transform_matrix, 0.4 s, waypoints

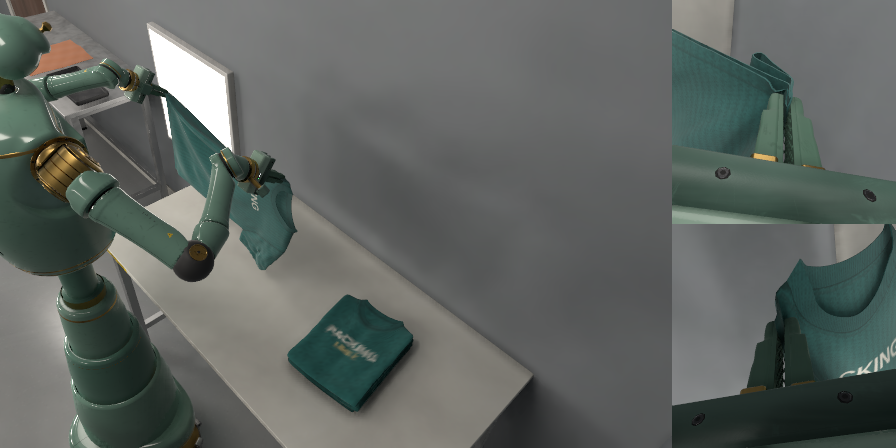R 526 -315 541, 80 0 -60, -60 -1 -80, 4. L 523 304 540, 80 2 -60, 60 0 80, 4. Base. Camera -231 -1263 1496, 53 50 -68, 72 -69 5
right matrix: 0.001 -0.597 0.802 0.526 -1.000 -0.008 -0.004 -0.315 0.009 -0.802 -0.597 0.541; gripper: 0.004
left matrix: -0.011 0.598 0.802 0.523 1.000 -0.004 0.018 0.304 0.014 0.802 -0.598 0.540; gripper: 0.004
base: 0.000 0.000 0.000

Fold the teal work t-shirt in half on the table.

right matrix: 0.001 -0.579 0.816 0.548 -1.000 -0.006 -0.003 -0.315 0.007 -0.816 -0.579 0.565; gripper: 0.001
left matrix: -0.012 0.579 0.815 0.545 1.000 -0.003 0.016 0.305 0.012 0.815 -0.579 0.563; gripper: 0.000
